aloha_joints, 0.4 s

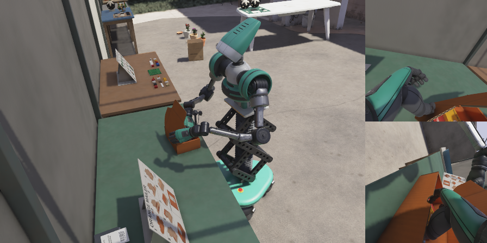R joints 18 25 -38 115 38 -57 -57, 446 8 34, 54 6 -84, -1 100 6, 77, tips 15 3 124, 22 100 124, 7 90 125, -10 40 65, -21 39 60. L joints 21 37 -10 107 71 -54 34, 542 143 170, 3 -80 -59, -100 -1 -5, 56, tips 14 -13 124, 21 -84 126, 4 -85 126, -13 -85 121, -27 -87 109. Torso joints 252. Base. Camera 951 1484 1122, -27 -81 -53, -93 37 -8
[0.369, 0.647, -0.176, 1.870, 1.231, -0.947, 0.586, 0.59, 0.014, -0.013, 0.124, 0.021, -0.084, 0.126, 0.004, -0.085, 0.126, -0.013, -0.085, 0.121, -0.027, -0.087, 0.109, 0.318, 0.437, -0.663, 2.012, 0.666, -0.997, -0.991, 0.80, 0.015, 0.003, 0.124, 0.022, 0.100, 0.124, 0.007, 0.090, 0.125, -0.010, 0.040, 0.065, -0.021, 0.039, 0.060, 0.252, 0.000, 0.000, 0.000]

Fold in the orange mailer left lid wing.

[0.390, 0.594, -0.252, 1.914, 1.108, -0.935, 0.688, 0.66, 0.017, -0.006, 0.124, 0.021, -0.085, 0.126, 0.004, -0.085, 0.126, -0.013, -0.085, 0.121, -0.028, -0.086, 0.109, 0.325, 0.430, -0.677, 1.999, 0.642, -1.019, -0.986, 0.64, 0.016, 0.003, 0.124, 0.030, 0.087, 0.126, 0.007, 0.090, 0.125, -0.010, 0.040, 0.066, -0.021, 0.039, 0.060, 0.252, 0.000, 0.000, 0.000]
